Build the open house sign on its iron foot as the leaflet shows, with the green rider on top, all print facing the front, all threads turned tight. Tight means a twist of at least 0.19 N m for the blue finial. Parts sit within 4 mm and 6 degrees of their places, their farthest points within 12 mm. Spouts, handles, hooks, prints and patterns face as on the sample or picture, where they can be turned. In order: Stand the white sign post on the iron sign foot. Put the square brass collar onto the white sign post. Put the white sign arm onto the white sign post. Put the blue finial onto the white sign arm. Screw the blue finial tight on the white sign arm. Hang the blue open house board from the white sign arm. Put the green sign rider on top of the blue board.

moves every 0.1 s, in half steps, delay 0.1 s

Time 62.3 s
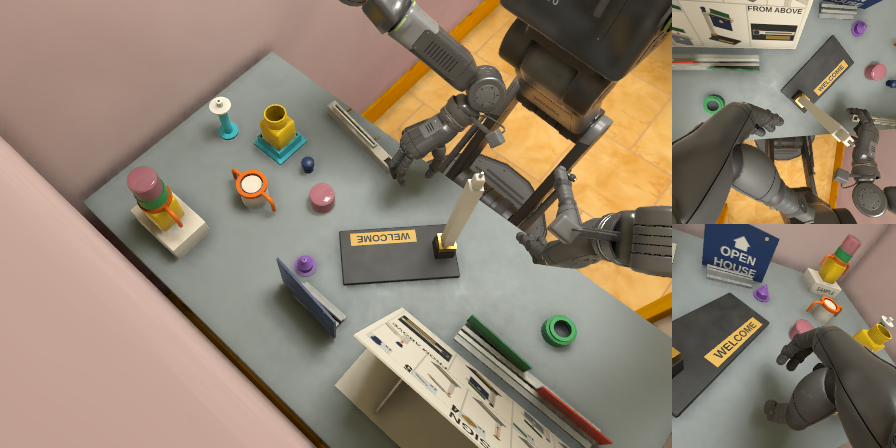C565 R540728391493599487405489472046t516517624i523577625m506578625r490540566l478539559e510644441 L575665337494545589520413545096t515512623i521394624m504394625r487393622l472396602e649660325

R468496546536486515500i500501500e488500519
R470498549536488515500m500501500
R470500549537488513500t500499500
R470498547536488515500
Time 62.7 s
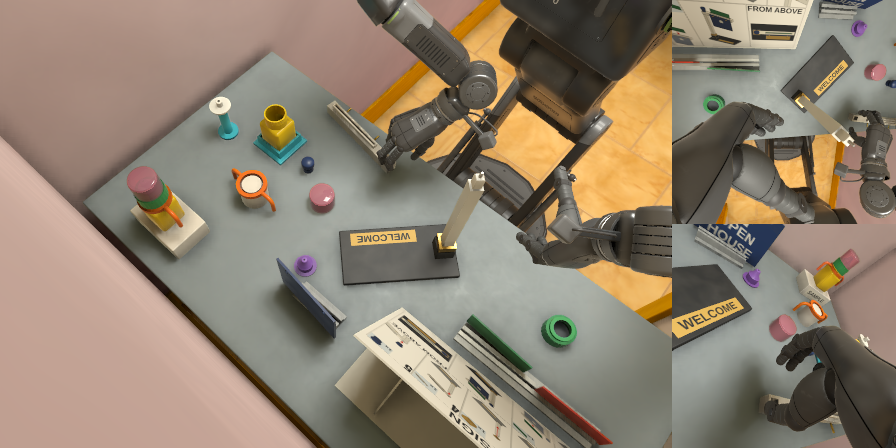C565 R534728400485598508408489462046t515516624i524577625m507578625r490540566l479539560e508643443 L575665337494545589520413545096t515512623i521394624m504394625r487393622l472396602e649660325

R470498547536486515500
R470500547536486515500
R468502546536488515500e495504505
R468508546536488515500e495522507
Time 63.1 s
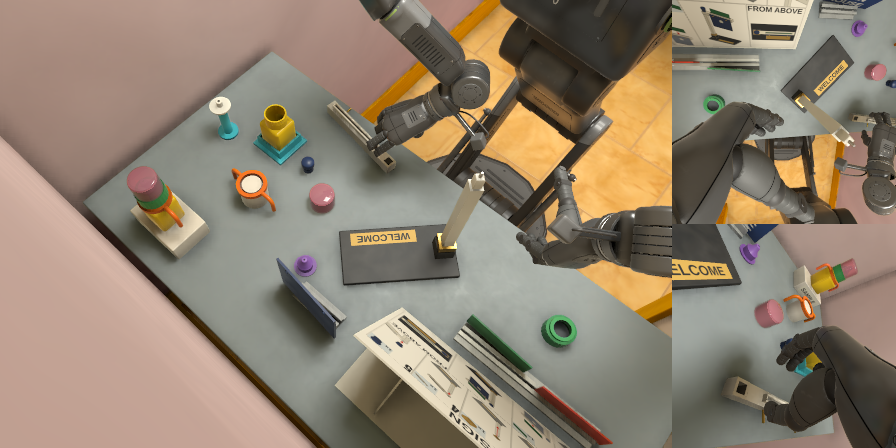C565 R528728409474592530413491451047t515516624i523578625m506578625r490540566l479539560e508640443 L575665337494545589520413545096t515512623i521394624m504394625r487393622l472396602e649660325

R470514547536488515500
R473518541535488512500
R480524534529490512500
R485524524521492509500
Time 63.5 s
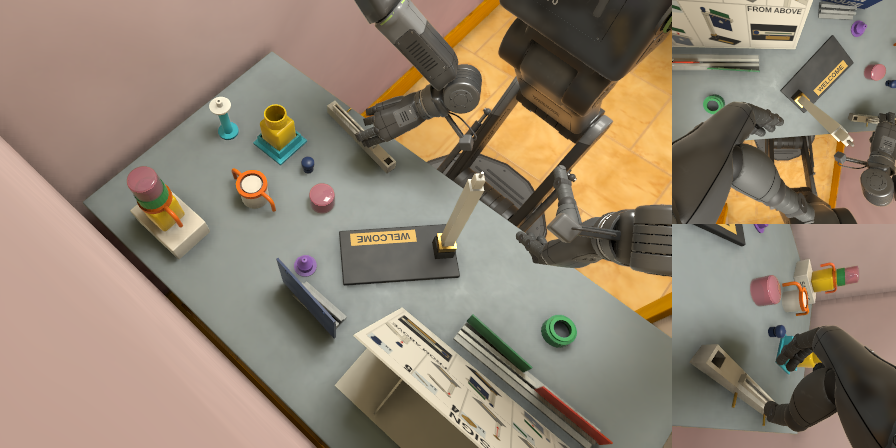C565 R521730418462579548418496442047t515516624i523578625m506578625r490540566l479539560e508642443 L575665337494545589520413545096t515512623i521394624m504394625r487393622l472396602e649660325

R490522519515494506500e502528498
R495516511510496503500
R497508508
hold
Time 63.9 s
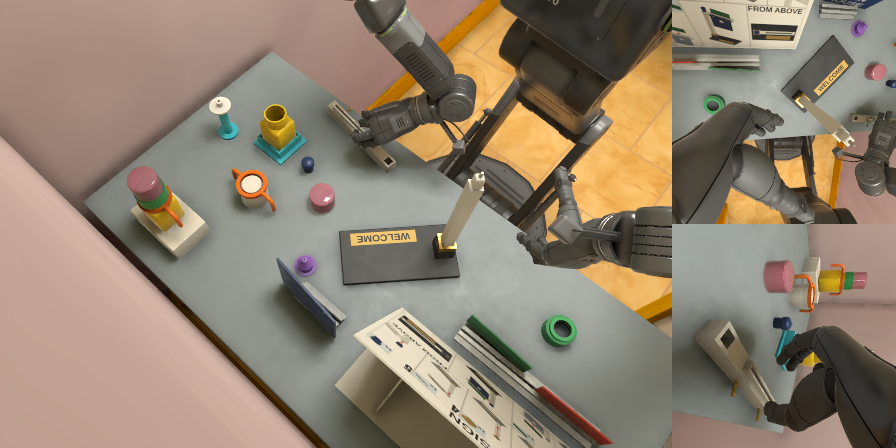C565 R518734422456571556421500438047t515516624i523578625m506578625r490540566l479539560e509647442 L575665337494545589520413545096t515512623i521394624m504394625r487393622l472396602e649660325

hold
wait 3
R502500502
hold
hold
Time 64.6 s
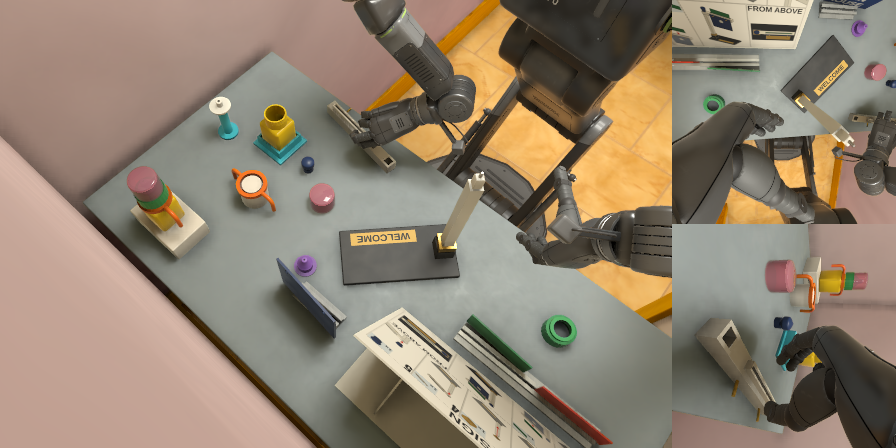C565 R518735422456571556421500438047t515516624i523578625m506578625r490540566l479539560e509647442 L575665337494545589520413545096t515512623i521394624m504394625r487393622l472396602e649660325

hold
R495514509t500503500i500497500m500497500
R488532515t500505500i500498500m500498500r500500499l500500499e492534517
R483548520500498500500t500502500m500498500r500500499l500499500e486550529
R481552522t500503500i500498500m500498500e491552527
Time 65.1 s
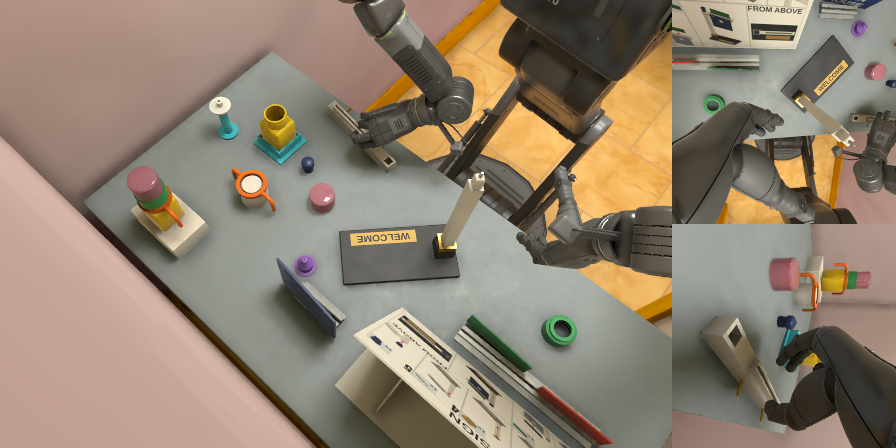C565 R518737423456571556421500438042t515518624i523576625m506576625r490540566l479539560e509650443 L575665337494545589520413545096t515512623i521394624m504394625r487393622l472396602e649660325

R486542518t500499500i500499500m500499500r500500501e496532514
R492526513
R497510506l500501500
hold
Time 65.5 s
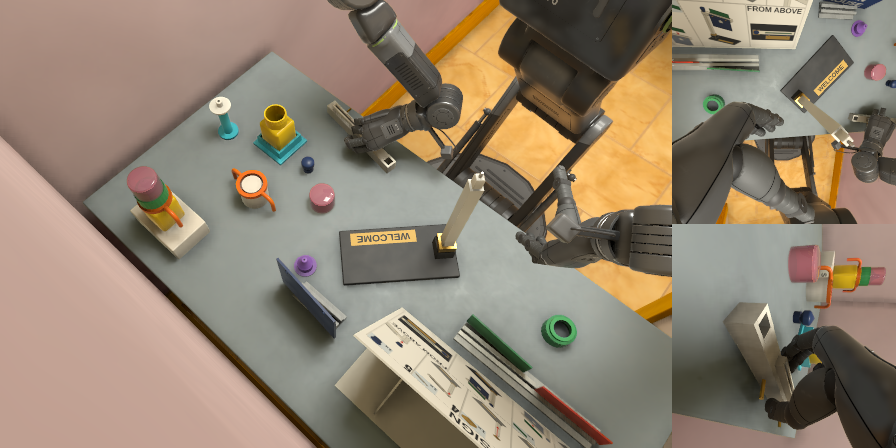C565 R515746426456571555422500438040t515519624i523574625m506574625r490540566l479538560e507657446 L575665337494545589520413545096t515512623i521394624m504394625r487393622l472396602e649661325

hold
hold
Rt500503500i500497500m500497500
Rt500505500i500495500m500495500
Rt500505500i500495500m500495500
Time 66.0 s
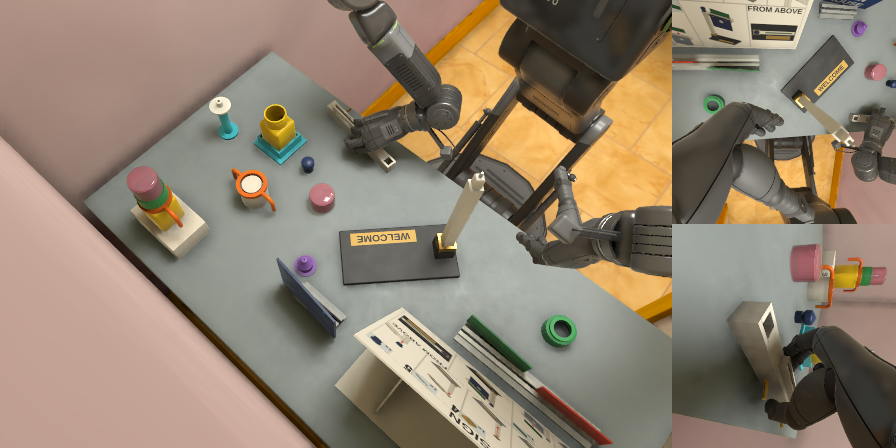C565 R515746426456571555422500438038t515520624i523573625m506573625r490540567l479539560e507657446 L575665337494545589520413545096t515512623i521394624m504394625r487393622l472396602e649661325

Rt500505500i500495500m500495500
Rt500504500i500495500m500495500
Rt500504500i500495500m500495500
Rt500504500i500495500m500495500
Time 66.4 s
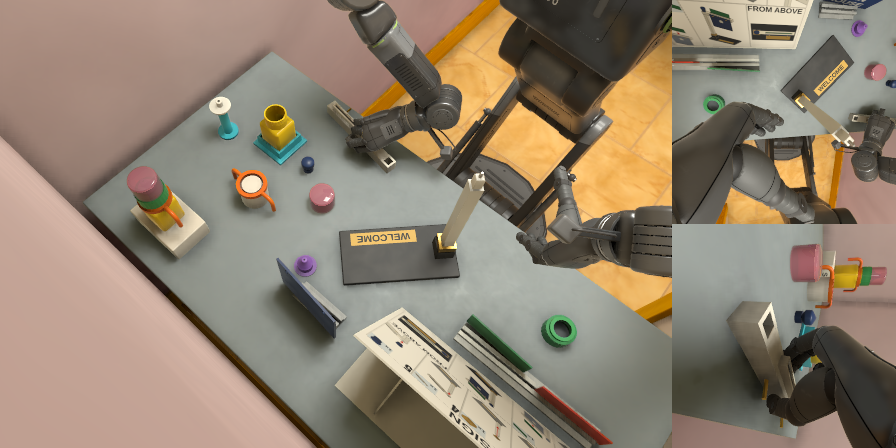C565 R515746426456571555422500438026t515526624i523566625m506567625r490540567l479539560e507657446 L575665337494545589520413545096t515512623i521394624m504394625r487393622l472396602e649661325

Rt500505500i500495500m500495500
Rt500503499i500499499m500499499r500500499
Rt501509498i500497499m500497499r500500498l500500498
Rt501514496i499495498m500495497r500500497
Rt501515496i499493498m500494497r500500497l501500497
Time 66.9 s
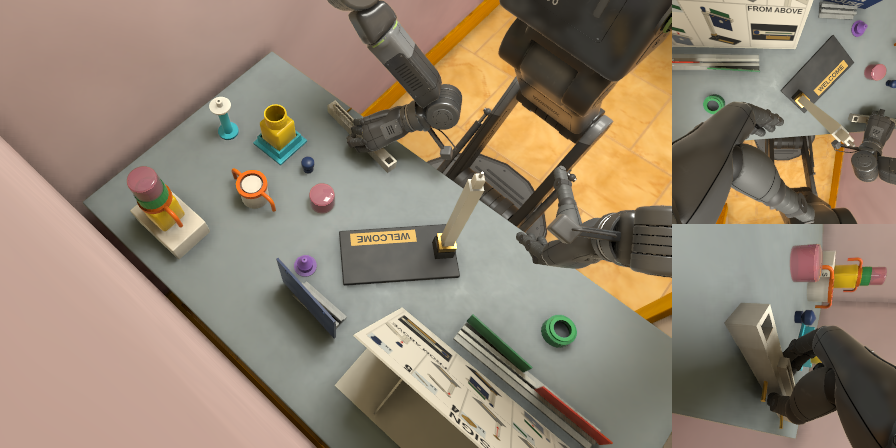C565 R515746426456571555422500438021t515528624i524564625m506564625r490540565l479539558e507657446 L575665337494545589520413545096t515512623i521394624m504394625r487393622l472396602e649661325

Rt501515496i499492498m500492497r500500497
Rr500500497l501501498
Rr500500497l500500498
Rr500500497l500500498
hold
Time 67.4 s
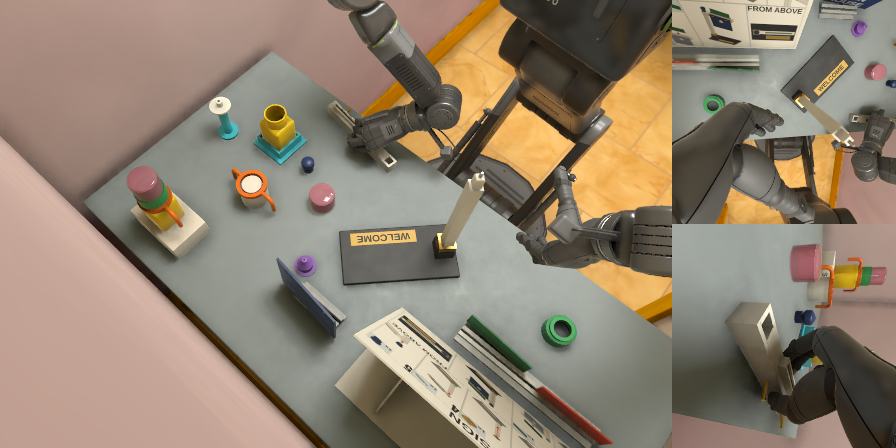C565 R515746426456571555422500438021t515528624i524563625m507564625r490540561l479540555e507657446 L575665337494545589520413545096t515512623i521394624m504394625r487393622l472396602e649661325

Rr500501497l500501498
R500488502
R500470502500496500500
R503442492500492500500r499501499l500501498
R509414477500484500500
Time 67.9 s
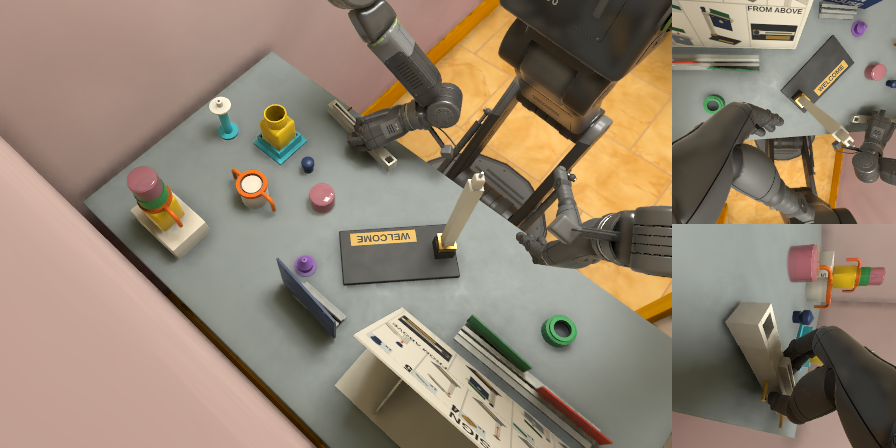C565 R515744426456571555422500437021t515528624i524563625m507564625r490541558l479541553e507655446 L575665337494545589520413545096t515512623i521394624m504394625r487393622l472396602e649661325

R513396457500478500500
R517396444500476500500r500501499
R520402432500474500500
R523408426500472500500
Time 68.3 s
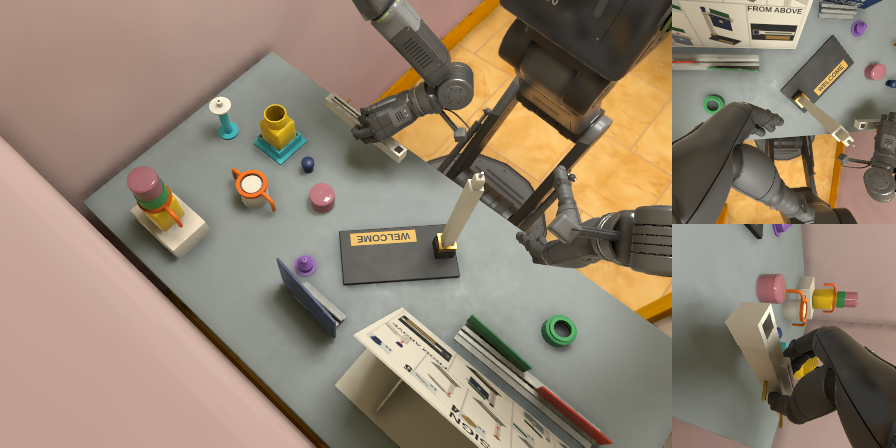C565 R516727419449571548431500427021t515528624i524563625m507564625r490542557l478542551e507641445 L575665337494545589520413545096t515512623i521394624m504394625r487393622l472396602e649661325

R523408424498468500500e517432490
R523408428498468500500e514434500
R520406432498466498500
R520404434498464498500
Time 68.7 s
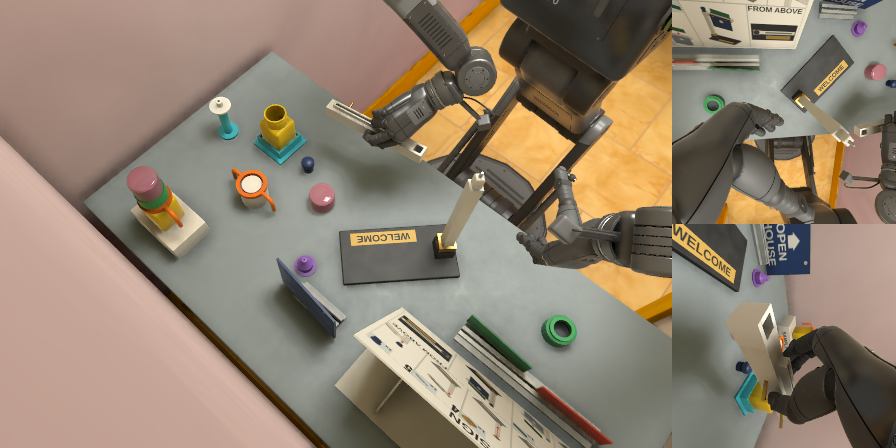C565 R521707401439571535450500414021t515528624i524563625m507564625r490542556l478542551e511624444 L575665337494545589520413545096t515512623i521394624m504394625r487393622l472396602e649661325

R518400438498464498500
R517400440498466498500
R518400436498470498500
R518404434498472498500
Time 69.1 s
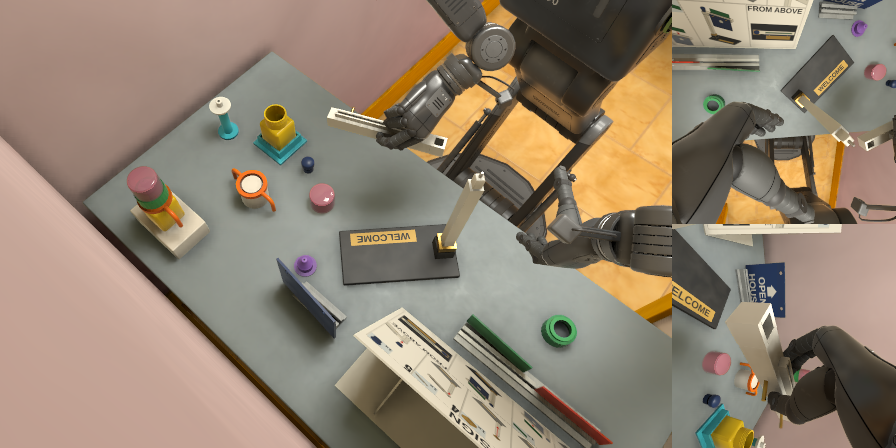C565 R524690389434572521469500405021t515528624i524563625m507564625r490542556l478542551e512613448 L575665337494545589520413545096t515512623i521394624m504394625r487393622l472396602e649661325

R519406428500476500500
R519408426500478502500
R520412420500482504500
R520418416500482504500
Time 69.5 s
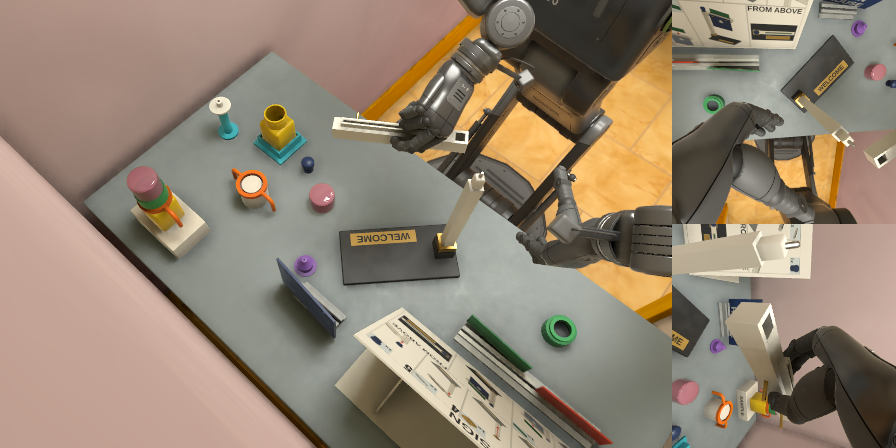C565 R528670373431572509487500401021t515528624i524563625m507564625r490542556l478542551e518603448 L575665337494545589520413545096t515512623i521394624m504394625r487393622l472396602e649661325

R520432418500482504500
R517452426498482504500
R513480445498484502500
R508506469500486502500t502515496r500501499
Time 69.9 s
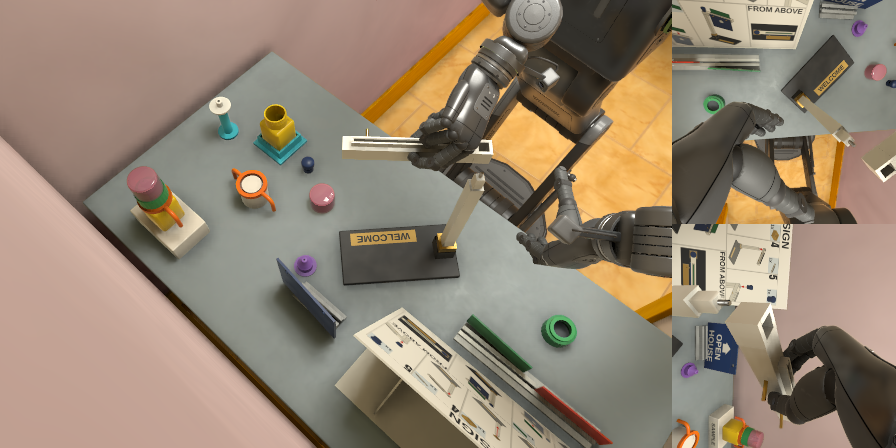C565 R532659358429571502497500400021t515528624i524563625m507564625r490542556l478542551e522601444 L575665337494545589520413545096t515512623i521394624m504394625r487393622l472396602e649661325

R503516488
hold
R500502504498498500500
hold
